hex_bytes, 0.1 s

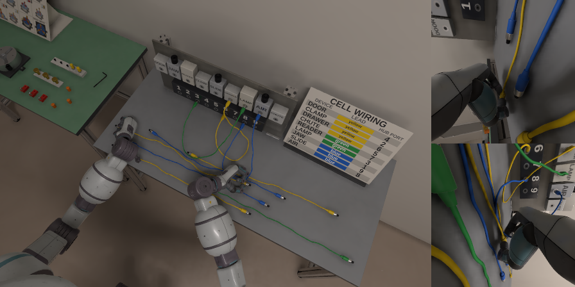R 132 1265 388, 75 62 -24, 36 -8 93, 0, tips 25 45 133, 27 75 135, 8 54 87. L -473 1264 677, -70 61 38, -43 7 -90, 0, tips 24 -44 133, 27 -74 135, 9 -54 86. Base. Camera 1279, 0 91 42, 100 0 0

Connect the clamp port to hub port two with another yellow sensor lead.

7C68077A4800800800FFF7F87D28167F882581E8008017EE7C97F47A6800800800FFF7FA8278147FA7E18148007FF7EE800800800
